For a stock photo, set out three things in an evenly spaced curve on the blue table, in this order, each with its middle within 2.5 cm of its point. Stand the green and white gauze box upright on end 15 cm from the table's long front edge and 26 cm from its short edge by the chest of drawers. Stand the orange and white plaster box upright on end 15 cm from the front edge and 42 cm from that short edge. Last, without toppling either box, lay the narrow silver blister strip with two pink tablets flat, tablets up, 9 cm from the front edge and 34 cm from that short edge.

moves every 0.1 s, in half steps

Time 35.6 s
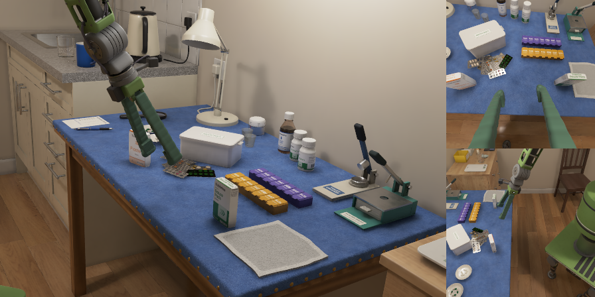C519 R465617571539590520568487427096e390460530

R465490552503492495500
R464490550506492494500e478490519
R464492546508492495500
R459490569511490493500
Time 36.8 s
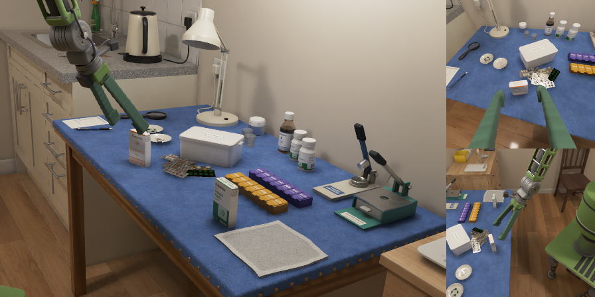C519 R437611614535581547581499441096e376458545

R501512513
hold
hold
hold
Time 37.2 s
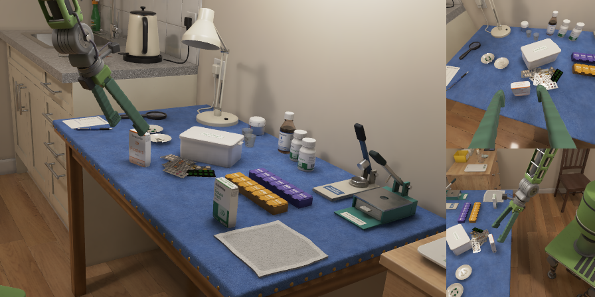C519 R437613615534581547581500442096e377460546

R507512507
R513528513
R521548523500502500500
R524556529
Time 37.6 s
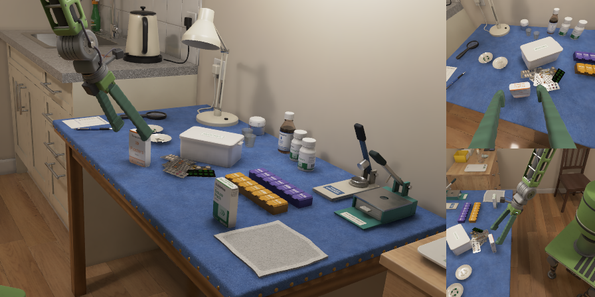C519 R439617617534581547581500442096e380466549

R522552528
R518542523
R514530516
R511522512
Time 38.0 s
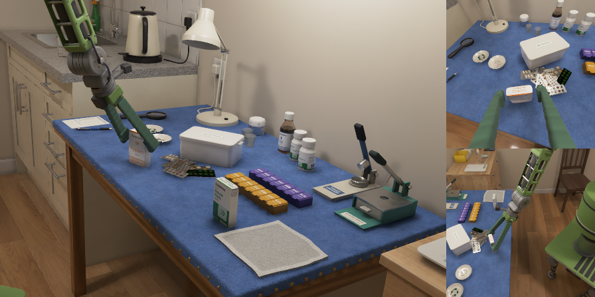C519 R444629624534581547581500441096e384475554

R507512507
hold
hold
hold
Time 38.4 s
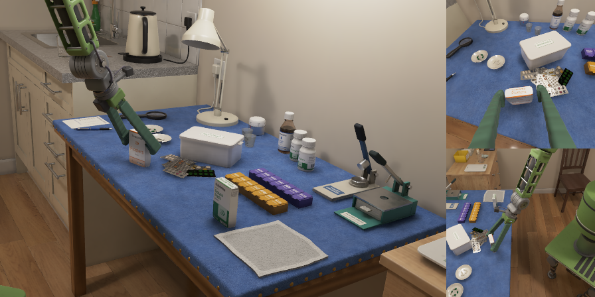C519 R445630625535581547581500441096e384477554

R500500500500500500474
hold
hold
hold
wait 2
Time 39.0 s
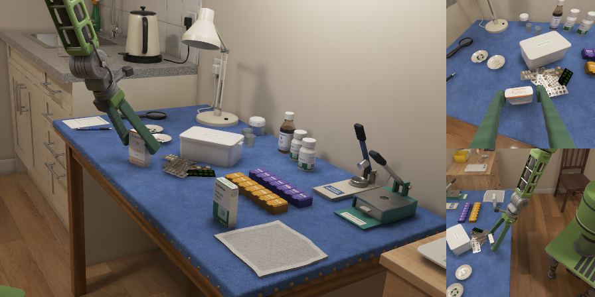C519 R445630625535581547581500441088e384477554

hold
hold
hold
hold
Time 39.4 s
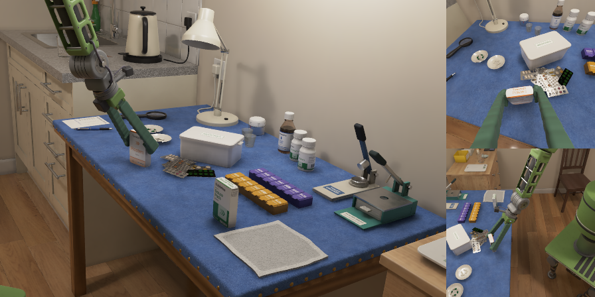C519 R445630625535581547581500441075e384477554

R500496500
R501480498
R503464495
R505460492
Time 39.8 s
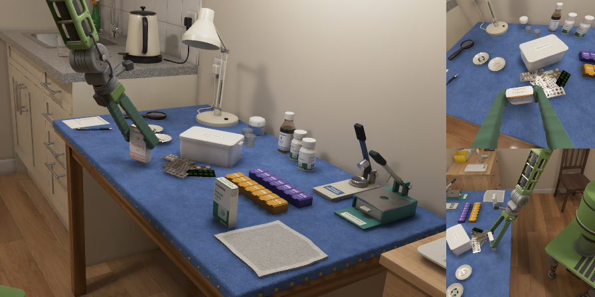C519 R445626624535581547581500441075e383474553

R508466491
R507480493
hold
hold
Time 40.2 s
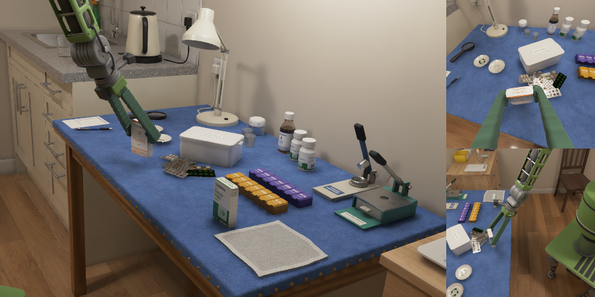C519 R446621622535581547581500441075e383470550

hold
hold
R511498486500502500500
R526496469500504500500
